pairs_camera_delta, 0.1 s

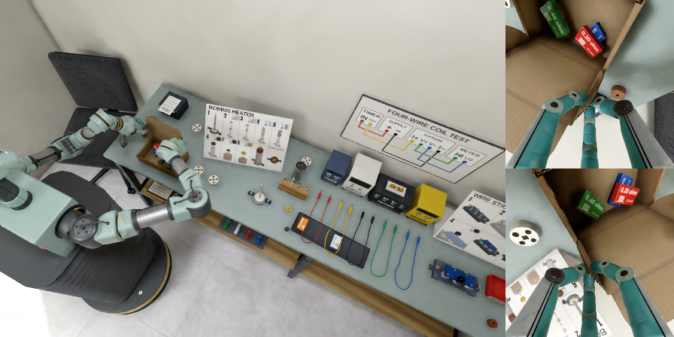R -344 -104 1477, -1 -15 99, -23 -96 -15, 0, tips 0 -7 146, 9 4 147, -6 2 146. L -536 -192 1511, 40 4 91, -80 50 33, 0, tips 0 6 146, 9 -5 146, -6 -4 146. Base. Camera 1442, 5 -46 -89

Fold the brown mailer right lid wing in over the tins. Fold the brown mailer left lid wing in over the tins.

R: position x=-8 y=-1 z=+2 rotation rx=+0.2 ry=+2.8 rz=+10.9 grip=+1 thumb thumb_x=+0 thumb_y=+12 thumb_z=-7 index index_x=-17 index_y=-8 index_z=-10 middle middle_x=+16 middle_y=-8 middle_z=-11 | L: position x=+7 y=+6 z=-1 rotation rx=-1.7 ry=-3.2 rz=-10.8 grip=+1 thumb thumb_x=+0 thumb_y=-12 thumb_z=-7 index index_x=-17 index_y=+10 index_z=-11 middle middle_x=+14 middle_y=+9 middle_z=-10 | base forward=+0 left=+0 turn_left=+0.0
